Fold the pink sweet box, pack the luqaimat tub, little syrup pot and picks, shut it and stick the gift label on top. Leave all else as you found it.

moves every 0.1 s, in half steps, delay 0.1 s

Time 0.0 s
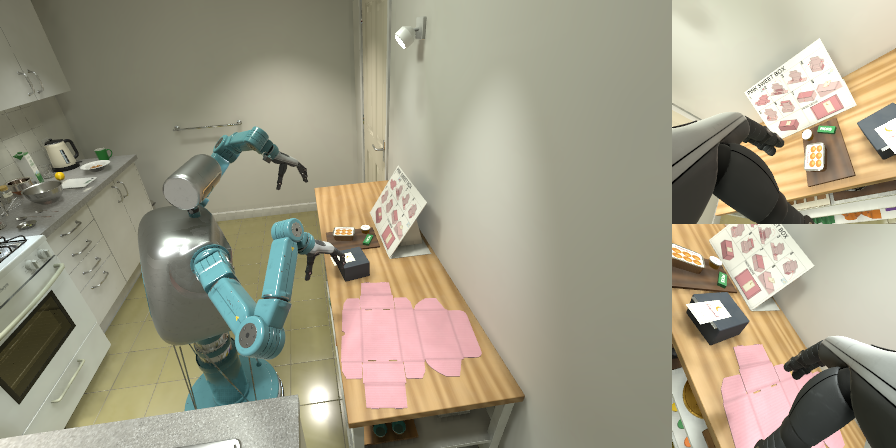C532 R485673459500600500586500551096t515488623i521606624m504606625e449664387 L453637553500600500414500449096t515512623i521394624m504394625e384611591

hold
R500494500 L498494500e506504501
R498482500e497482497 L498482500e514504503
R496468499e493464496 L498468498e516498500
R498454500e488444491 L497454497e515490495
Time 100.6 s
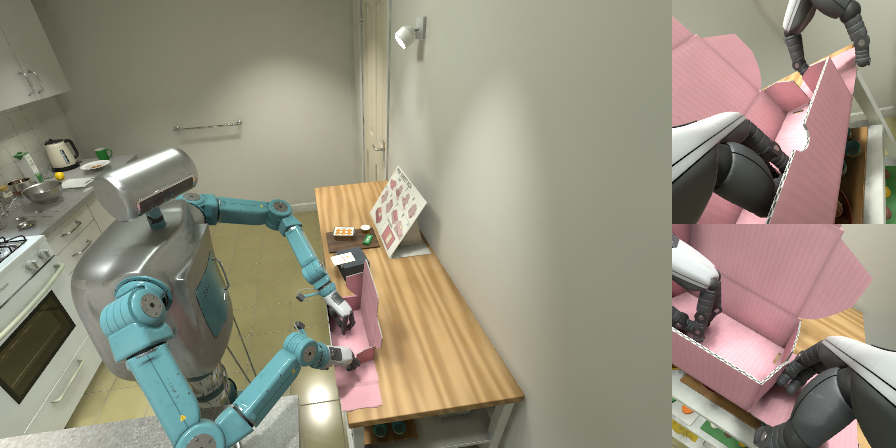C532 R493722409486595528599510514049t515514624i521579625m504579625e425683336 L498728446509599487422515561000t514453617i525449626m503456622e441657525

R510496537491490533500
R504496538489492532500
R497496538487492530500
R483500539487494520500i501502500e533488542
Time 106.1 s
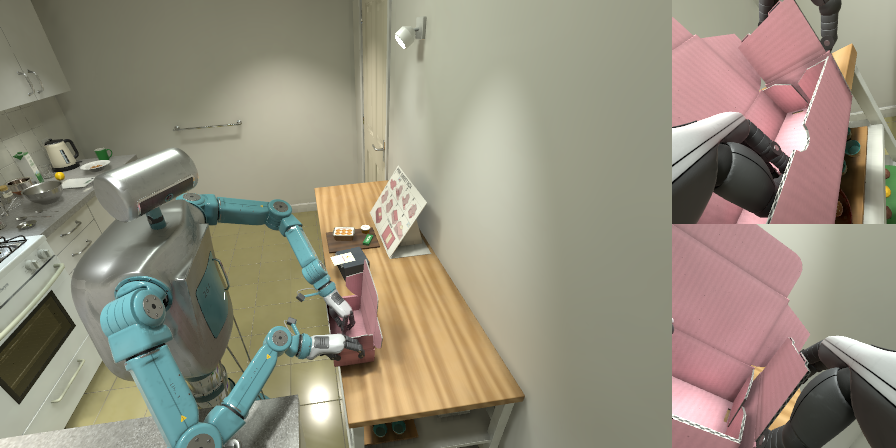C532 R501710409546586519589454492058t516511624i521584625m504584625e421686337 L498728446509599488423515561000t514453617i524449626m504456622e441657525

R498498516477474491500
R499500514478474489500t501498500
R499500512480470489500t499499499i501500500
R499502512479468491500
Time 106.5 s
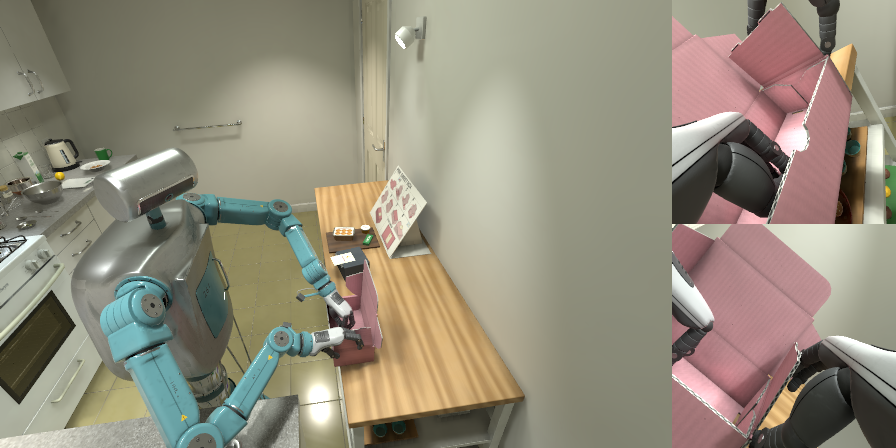C532 R500710412547587516585450518059t517509625i520584625m504584625e423683334 L498728446509599487423515561000t514453617i524449626m504456622e441657525

R499502514481468494500
R501504515484466500500t499500500
R501506513486466507500
R502508509488466510500i502500501 Lm497492505
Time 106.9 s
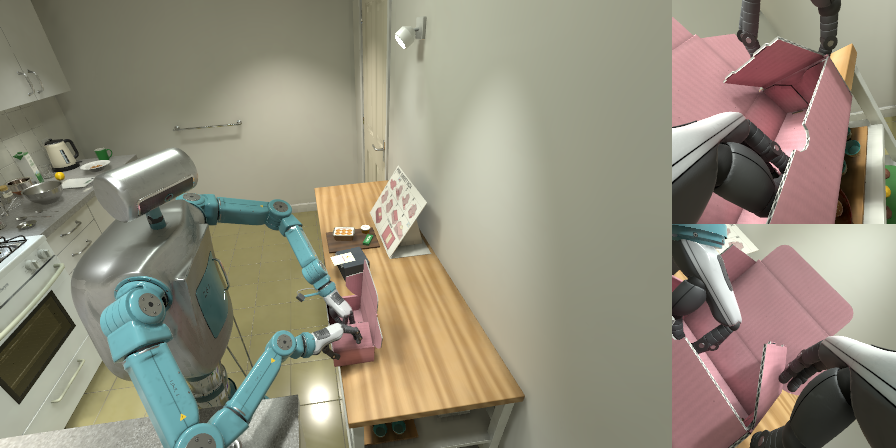C532 R500710414548587515575451544060t516509624i520584625m504584625e426677331 L498728446509599488423515561000t514453617i524449626m504456622e441657525

R504508509489464512500e534444485
R504508509489464512500i502499501e539440490 Lt497506502
R506508510489466512500
R506512510488468516500
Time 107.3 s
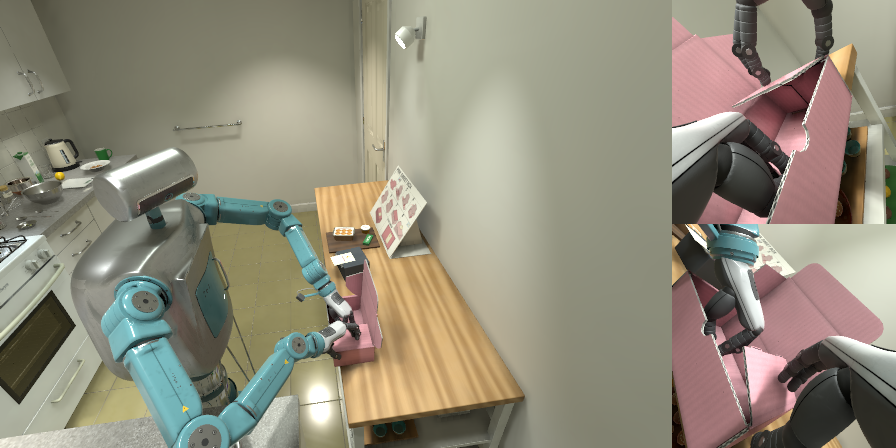C532 R499711416537591518564461566061t515509624i521585626m504584625e433666328 L498728446509599487422515561000t514453617i524449626m503456622e441656524

R510514508487472522500
R513520507484476525500i500499499
R515524507484482527500i500499499
R518532504486494528500
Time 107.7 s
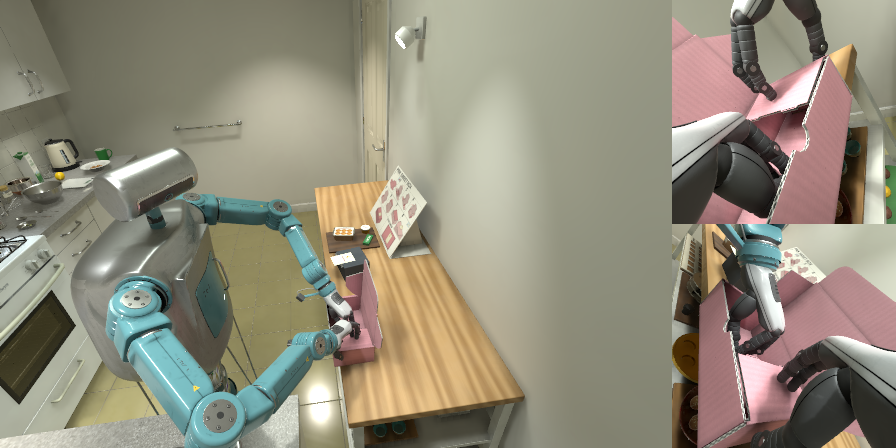C532 R500714418521597515553475581060t515509624i522584626m504584625e443653331 L498728446509599487422515561000t515453617i524449626m503456622e441657524

R516538502488500526500i499500500
R505534497490490518500i499501500
R495522493492474508500
R490514490493464505500
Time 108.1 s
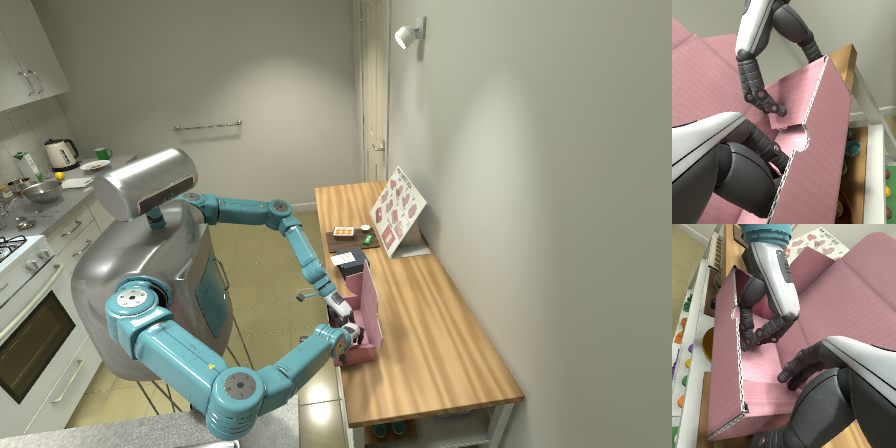C532 R502720418505600507550491586061t515509624i521584625m504586625e450649339 L498728446509599487423515561000t515453617i524449626m503456622e441657524

R490512492493462503500
R490510492493462503500m500497500
R490510490493462503500
R492510490493462503500m500496500
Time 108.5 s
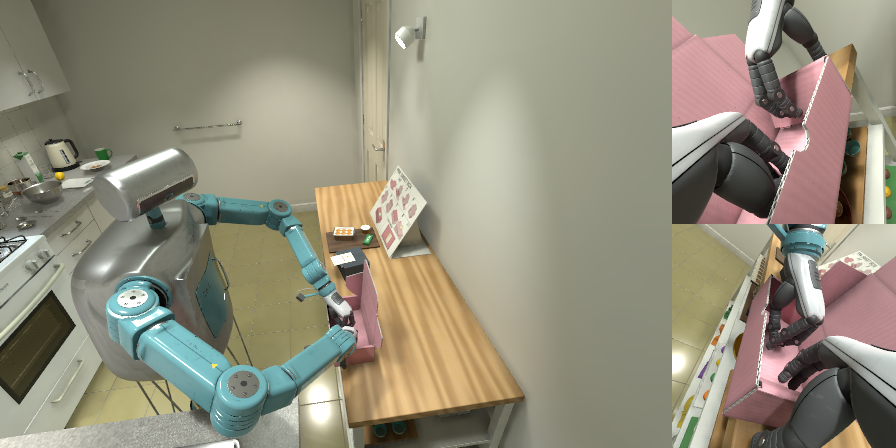C532 R500722416501600503526496597061t515509624i521584625m504587625e451651340 L498728446509599487422515561000t515453617i524449626m503456622e441657524

R494510492496466501500 Lm498492505
R495508495498478502500m500496500
Rm500496500
hold
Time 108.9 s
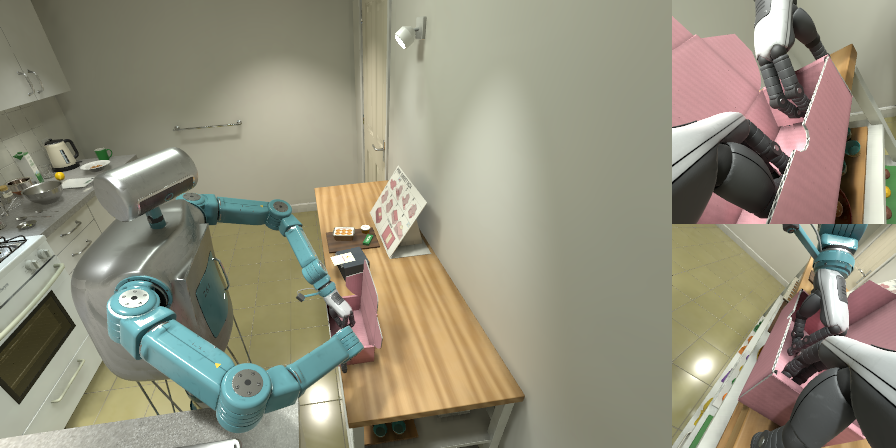C532 R498723415500600501503499600061t515509624i521584625m504585625e452654343 L498728446509599487423515561000t515453617i524449626m503456622e441657524

hold
hold
Rt501512500i500488500m500501500
Rt502525500i501490502m500497500
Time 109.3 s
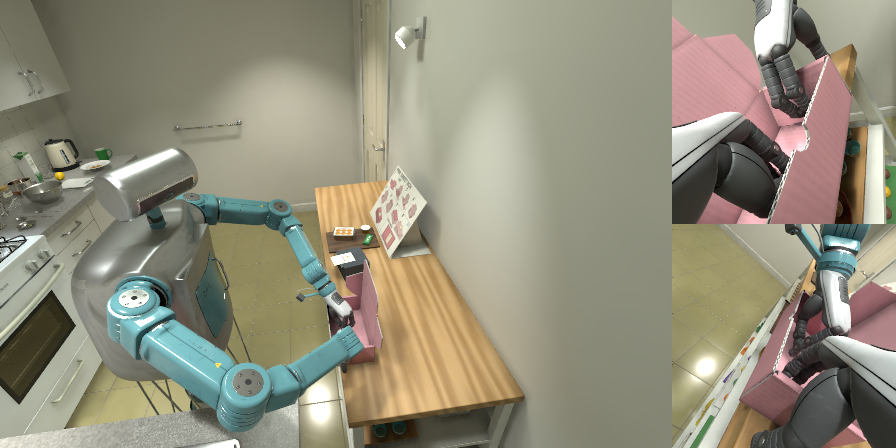C532 R498723415500600500502500600060t515509624i521584625m504585625e452654343 L498728446509599487423515561000t515453617i524449626m503456622e441656524

Rt502523500i502490502m500485500
Ri503490502
Ri503490501
Ri502490500m500493499
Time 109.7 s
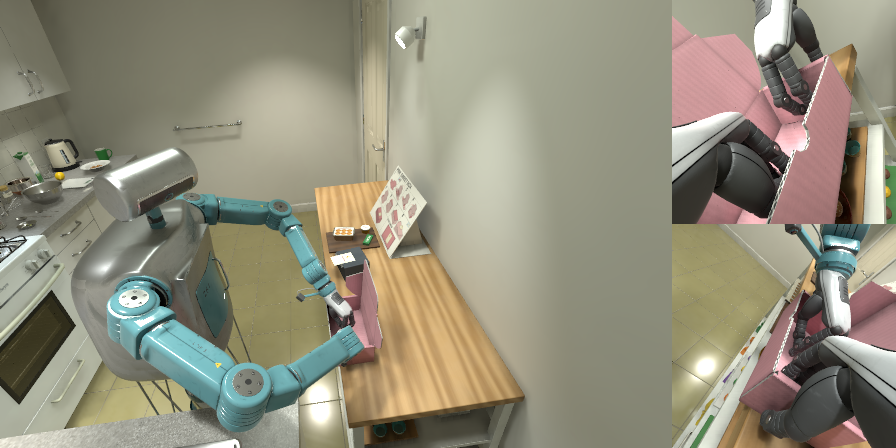C532 R498723415500600500502500600028t517532624i523574628m504576626e452654343 L498728446509599487423515561000t515453617i524449626m503456622e441656524

Ri500489500
Ri497489499
hold
Rt499502500m501495499
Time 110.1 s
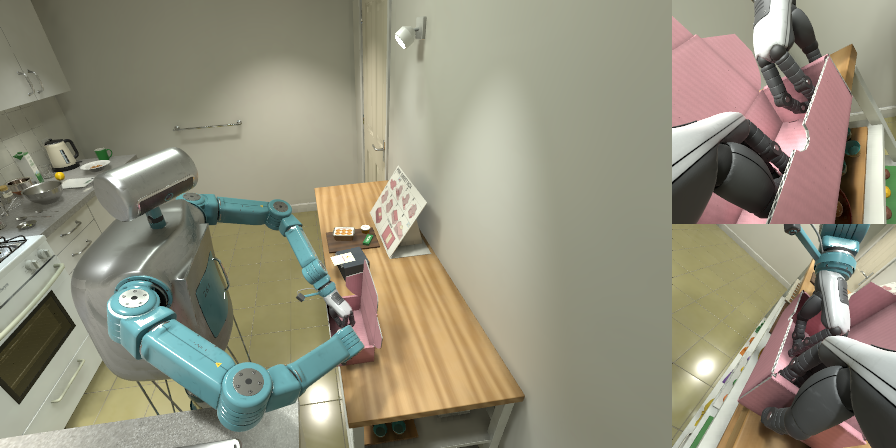C532 R498723415500600501502499600022t518533625i525569629m504572626e452653344 L498728446509599487423515561000t515453617i524449626m503456622e441657524

Rt499504499m501493499
Rt499506499m500492499
Rt499507498i497480495m500497499
Rt501523491i496469489m500491496
Rt504536482i496460483m501486494
Rt506541477i498458480m501485494
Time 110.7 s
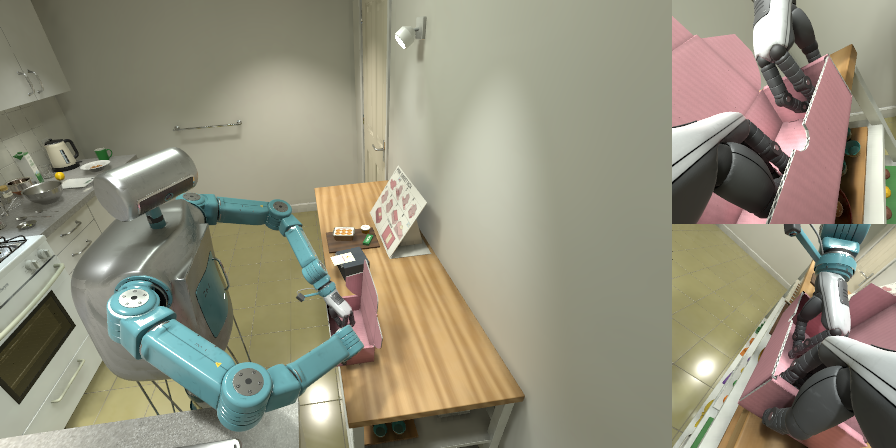C532 R497723415500600501502499600019t515533625i521566628m504569626e452654344 L498728446509599487423515561000t515453617i524448626m503456622e441657524

Ri500462482m501490497
Rt506532482i499472486m500496499
Rt506535479i497470484m500495498
hold
hold
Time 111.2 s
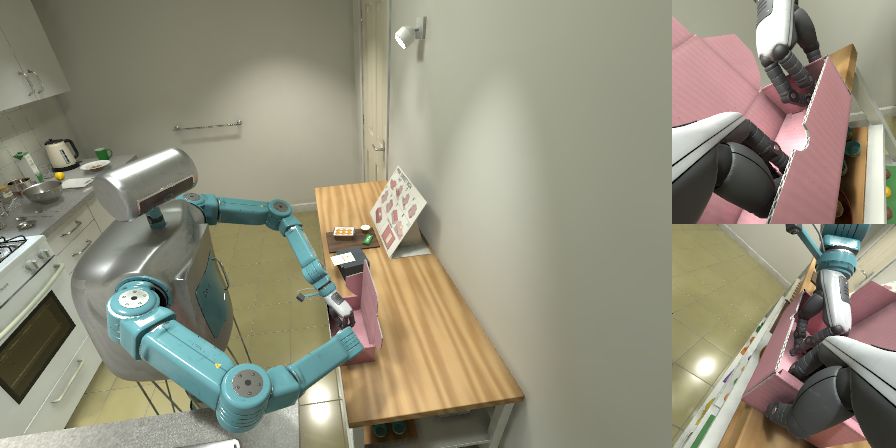C532 R498723414500600500503500600003t516540623i522556627m505560623e452654343 L498728446509599487422515561000t515453617i524448626m503456622e441657524

hold
R502506500
R502512498
R502516498
R502520498
R502522498
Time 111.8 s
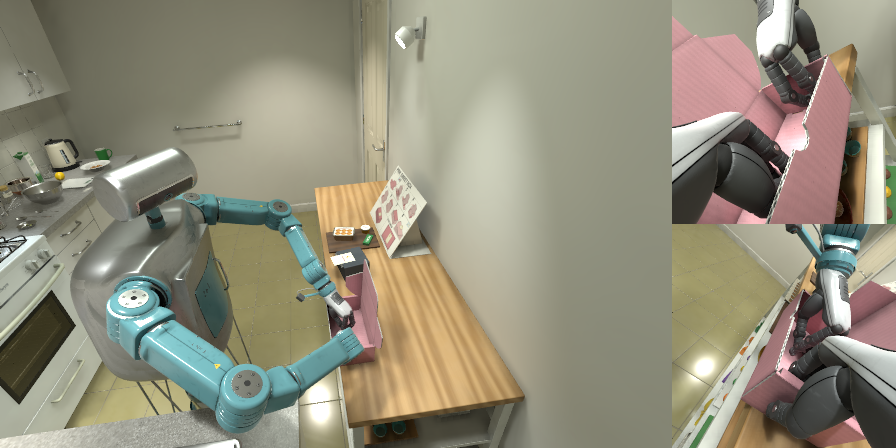C532 R498724414500600501503499600003t516540622i522556627m505560622e452654343 L498728446509599487422515561000t515453617i524448626m503456623e441657524

Rt505534481i496470485m500494497
Rt504534480i496468483m500494498 Lm498493504
hold
Rt503527487i497475489m500496499
R502520498t501510496i499491497m500499499
R502518498t500499500i500501500m500501500
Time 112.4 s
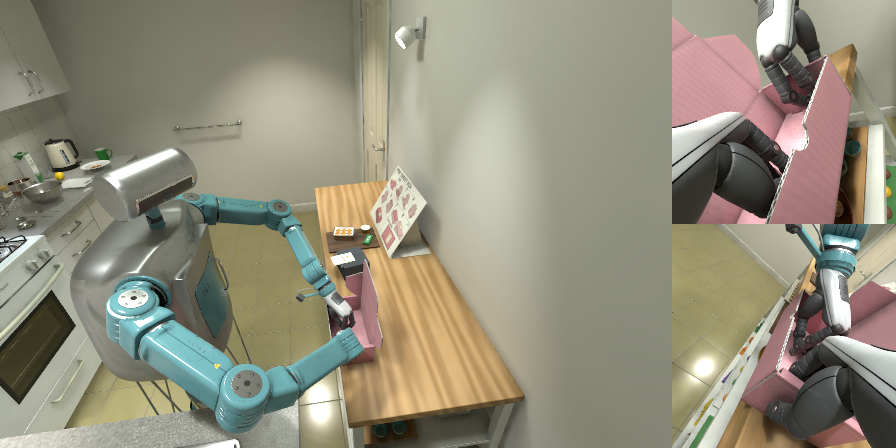C532 R498724414500600501503499600004t516539623i522556627m505560622e452654343 L498728446509599487422515561000t515453617i524448626m503456623e441657524

R502516498t500499500i500501500m500501500
Rt500499500i500502500m500502500
R500506500t500499500i500502500m500503500
Rt500495500i500505499m500506501
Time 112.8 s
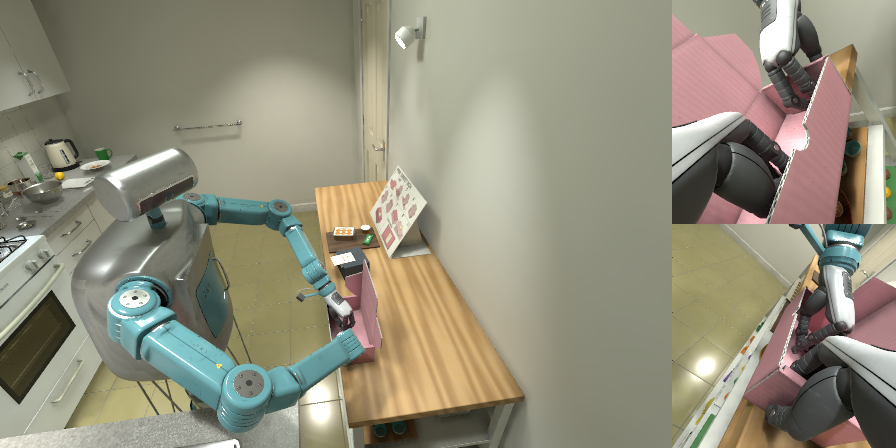C532 R498725414500600500502500600008t516537623i522559627m505562622e452655344 L498728446509599487422515561000t515453617i524448626m503456622e441657525

R502502500t500493501i500508498m500506502
Rt500493501i499505499
R502496498t499494501i499505499m499504501
R502470498t499491501i500507500m499509501e504476493
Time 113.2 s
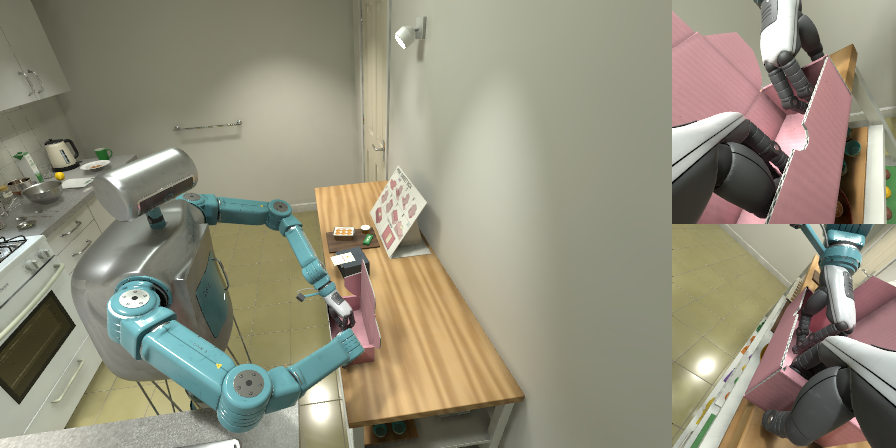C532 R498725414500600500502500600022t516530624i521566626m505568624e452655344 L498728446509599487422515561000t515453617i524448626m503456622e441657525

R506440499500498500500t500490501i500509500m500510501
R511426498502492500500t500492500m500506501
R516430493504486501500i500503500m500501500
R522456476504484501500m500497500
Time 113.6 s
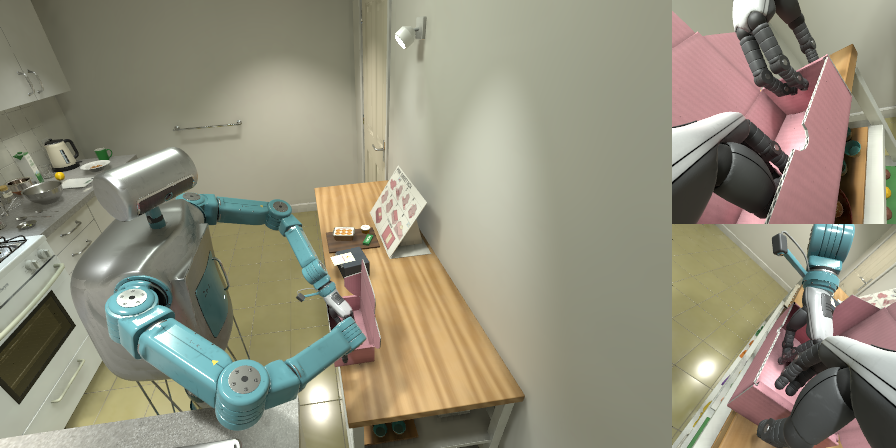C532 R499713414500600501498499600040t515520624i521574625m504577625e452649342 L498728446509599487422515561000t515453617i524448626m503456622e441657524

R522484464504486501500
R514504472502492500500
R507512489
R504516499
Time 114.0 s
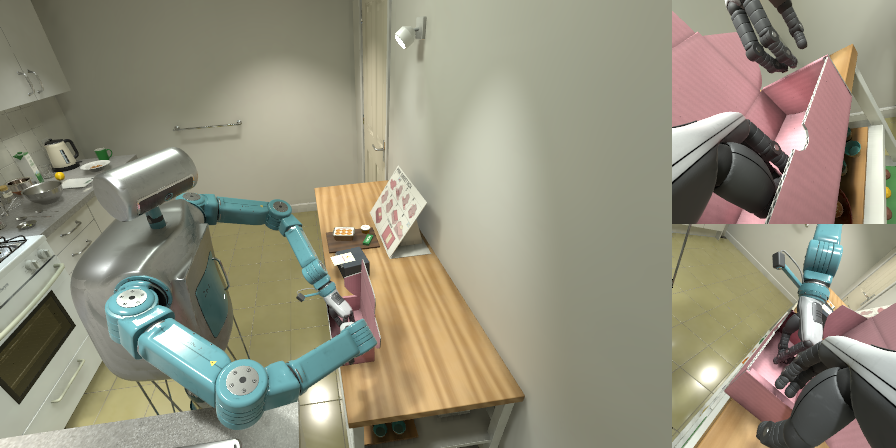C532 R502709408500600503490497599040t515519624i521574625m504575625e452648342 L498728446509599487422515561000t515453617i524448626m503456622e441657525

R504516499
R502518498
R503526497
R503532495
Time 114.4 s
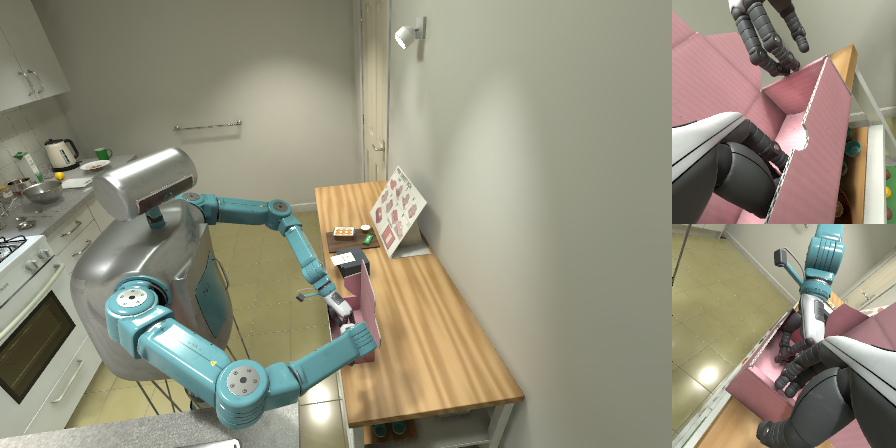C532 R502710409500600504490496599039t515519624i522573625m504574625e452649342 L498728446509599487422515561000t515453617i524448626m503455623e441657524

R502538492
R502538490496500501500i499502501 Lm499494504
hold
hold
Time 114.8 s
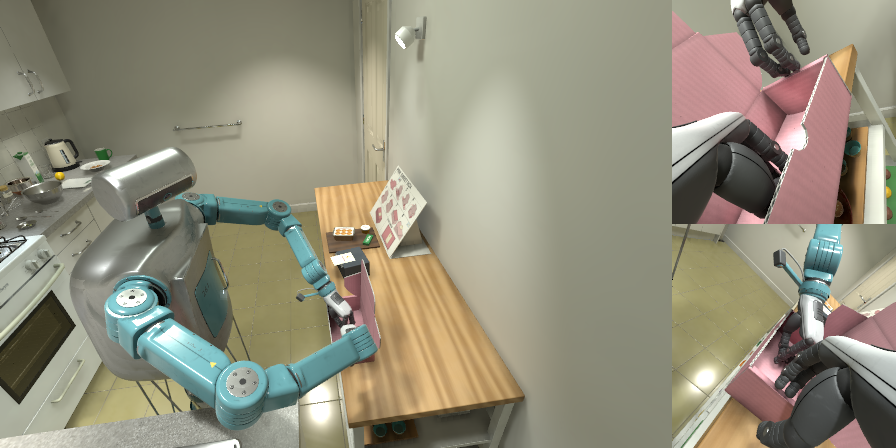C532 R502711409500600507490493599039t515519624i522573625m504574624e452650342 L498728446509599487422515561000t515453617i524447626m503455623e441657524

R501508494t500502500i499500501m500499501e504488499
R504484493492502500500t500504500i499497501m500496501e504476493
R512466474499512504500t500504500i500495500e495474478
R520458455504524509500t500504500i500494500m500495500
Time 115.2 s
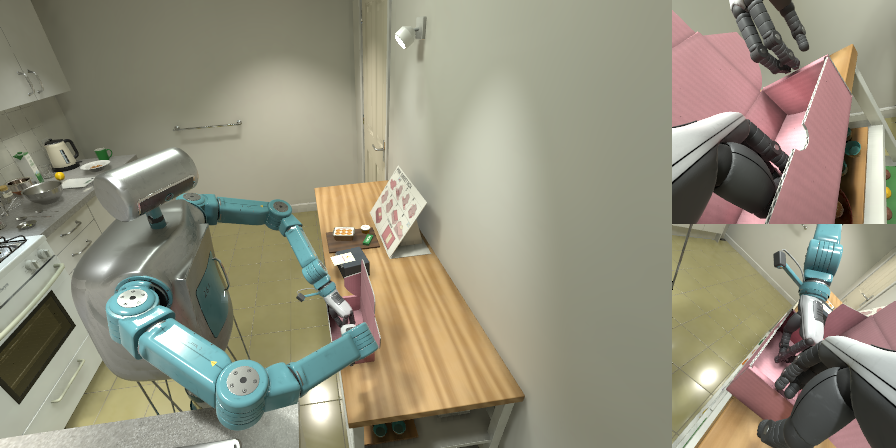C532 R502709407499600505491495599035t515522624i521572626m504572625e452648342 L498728446509599487423515561000t515454617i524448626m504456623e441657525

R527466453508530512500t500504500i500494500m500495500
R533474462511532513500i500495500m500495500
R538482470512534511500t500503500i500494500m500495500
R541484474512534511500t500503500i500494500m500495500
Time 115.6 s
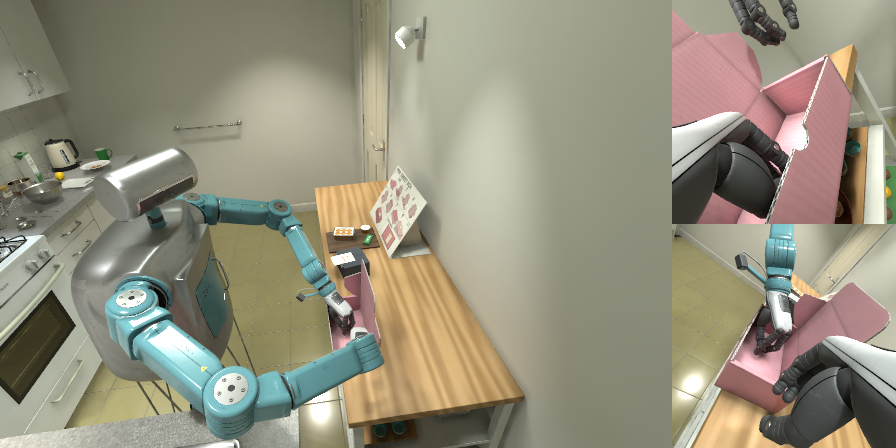C532 R508701399492599513514488598025t515526624i521565626m504566625e450646336 L498728446509599487423515561000t515454617i524448626m504455623e441657525

R542488477510534512500t500504500i500494500m500495500
R545490481510534512500t500504500i500494500m500495500 Lt496504502
R546492488511532513500t500504500i500494500m500495500 Li500496500
R547492492512532511500t500504500i500494500m500495500
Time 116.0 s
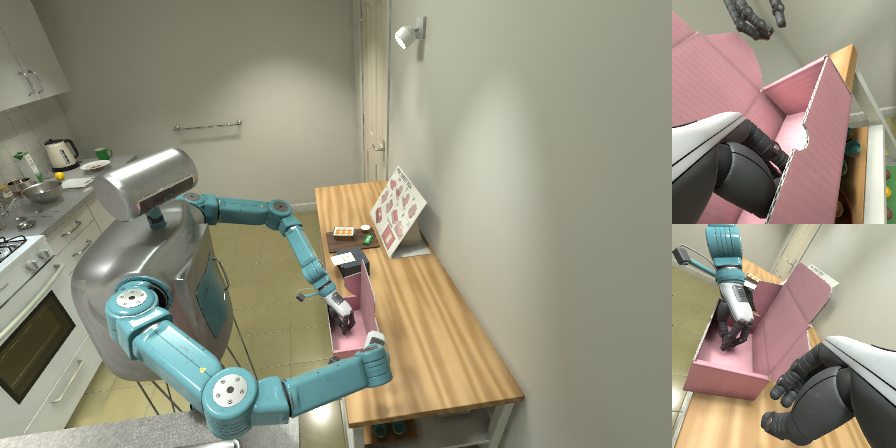C532 R516698394488597523539484590014t516530624i521558626m504560626e450646336 L498728446509599487422515561000t515454617i524448626m504455623e441657525

R548494495510534510500t500504500i500493500m500494500
R548496498510534510500t499504500m500494499
R547500502511532513500t499504500m500494500
R544502506511532513500t500504500
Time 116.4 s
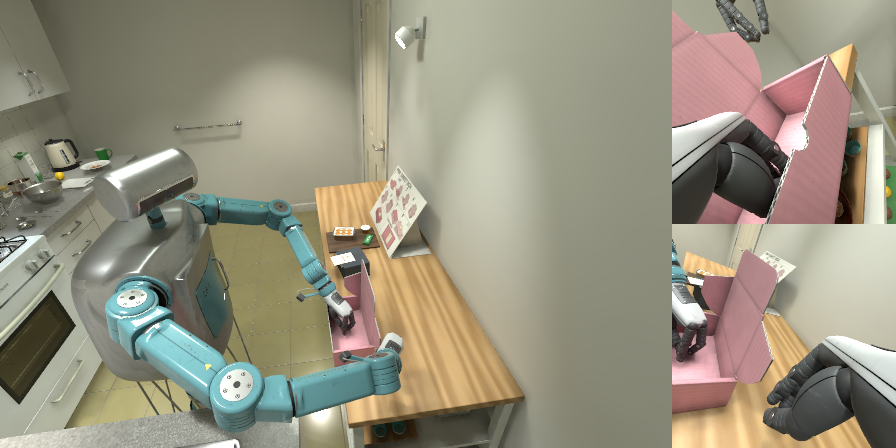C532 R526696394487593534561481577003t515534624i521552626m504553625e451647339 L498728446509599487423515561000t515454618i524448626m504456623e441657525

R541502507510534510500t500505500m500498500e506498512
R536500514510532508500t500505500e505496507
R521502544507520506500t500505500e509496514
R505504571t500501500i500499500
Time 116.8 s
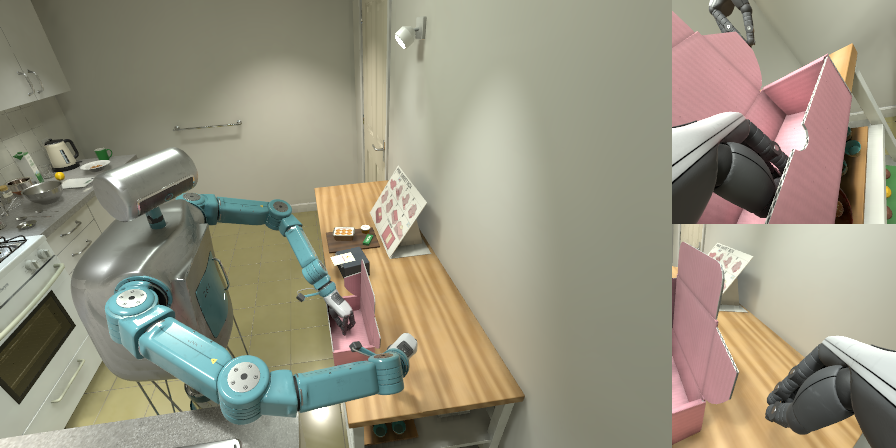C532 R533696397489589544579481559000t515539625i521551626m504550625e453647343 L498728446509599487422515561000t515454618i524448626m504456623e441657524

R485502566498502500500t501511496i499492497m500496498 Li501496501
R468502540498504498500t503522490i499484493m500493496
R444500510498510491500t504530485i498480489m501490494
R428500492496514489500t503521491i500485493m501494497 Lt496505502
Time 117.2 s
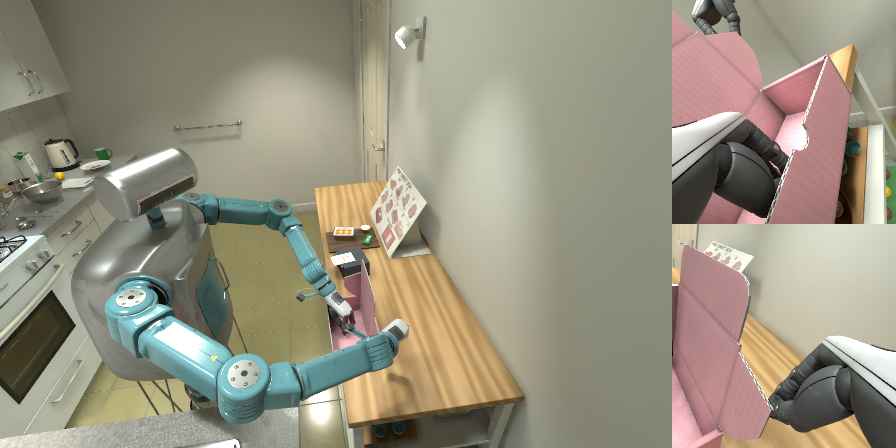C532 R529696409491590544581481556000t514542623i517550625m504548624e453646343 L498728446509599487423515561000t515454618i524448626m504456623e441656524

R440502495498514489500t503512495i503490496m500498499
R462506506499512494500t501503498i500497499m498500500
R475510511497512495500t500498500i497501500m498501501
R475508513499508496500 Lm498493504
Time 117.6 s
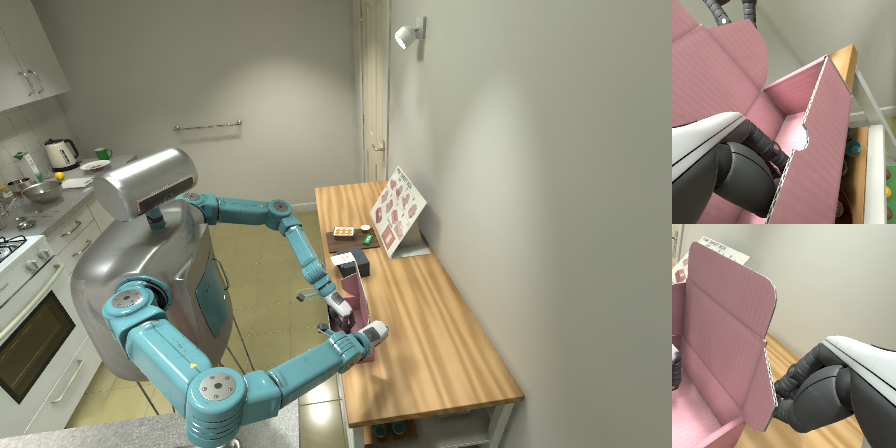C532 R518697408503591542584476548000t515542623i523550625m504549624e446638330 L498728446509599487422515561000t515454618i524448626m504456623e441657524

R467510519501504496500
R470510516499508496500t501504499i499496499m500499500
R477510521498514489500t502518492i499487494m501495497
R481512531498520483500t505532482i497477487m501490493
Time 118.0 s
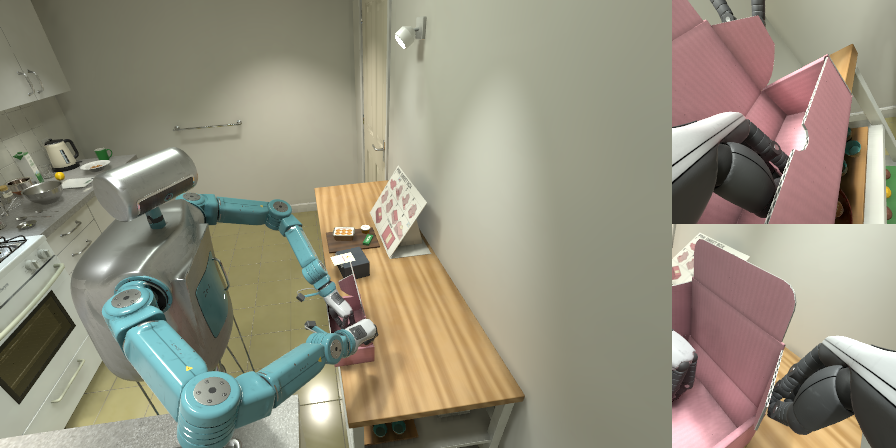C532 R512698411509591540586472543000t515542623i522551626m504549625e444637328 L498728446509599487422515561000t515454618i524448626m504456623e441657525

R486512542499524479500t506536477i496473484m501488492
R499506551497526475500t507533479i495478487m502489493
R514502556498526473500t507529482i497479488
R529500554497524477500t507529482m501487493e523556561
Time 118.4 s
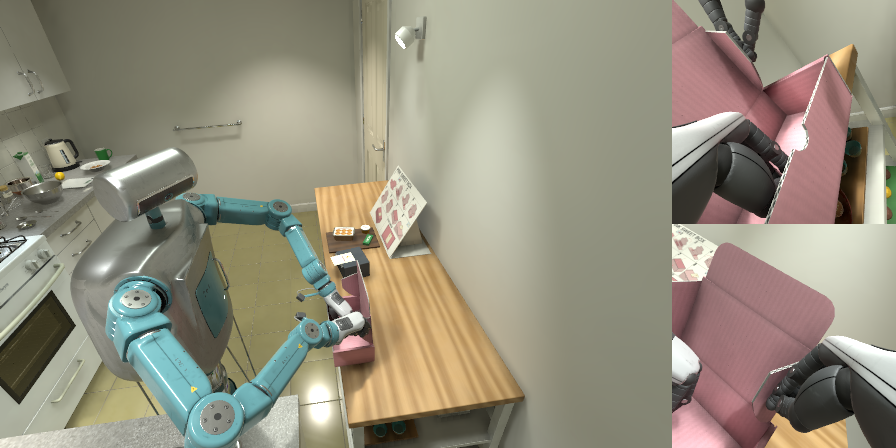C532 R510699420530589536586459530000t513549620i521544623m504549624e442654330 L498728446509599487422515561000t515454618i524448626m503456623e441657525

R541502546498522481500t506525484i498483489m501489494e527540563
R547506539498518483500t504519489i499487493m500492496e523532561
R536508524t503512493i500492497m500495498
R496502491499498504500t502505496i502497499m500498499
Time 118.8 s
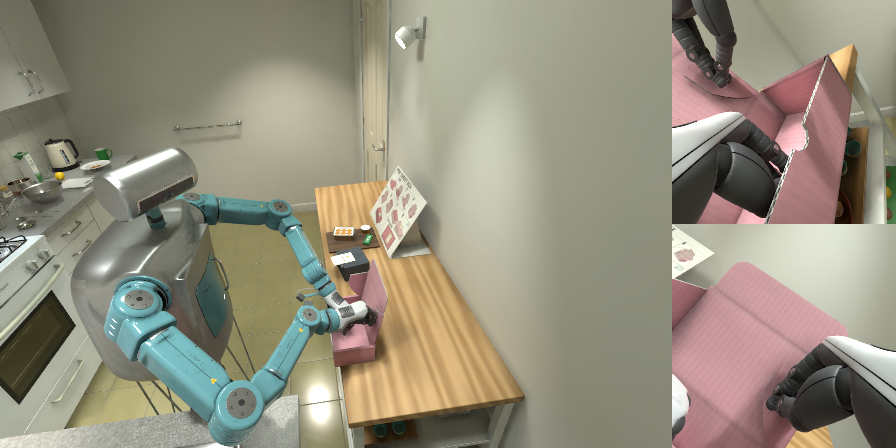C532 R518699429546584529583447519000t512549620i520545623m502549624e446664342 L498728446509599487422515561000t515454618i524447626m503456623e441657525

R462500461502486517500t501496500i502502501m501501501
R461502446503480521500t499492502i499506502m500502502
R477506446503478523500t499494501i500506502 Li501497500
R493504449503478525500t498494501m500502501
